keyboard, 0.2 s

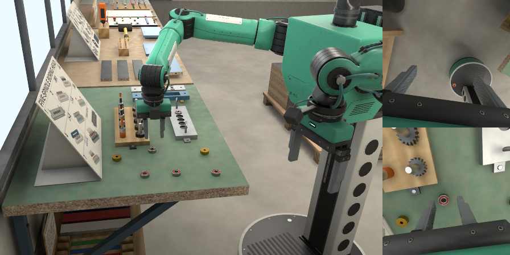R -104 614 1143, 1 100 1, 98 -1 19, 41. L 259 418 647, 0 100 0, -42 0 91, 110. Base. Camera 675, 2 46 89, 100 -4 0

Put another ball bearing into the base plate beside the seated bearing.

R> a4 f10 s13
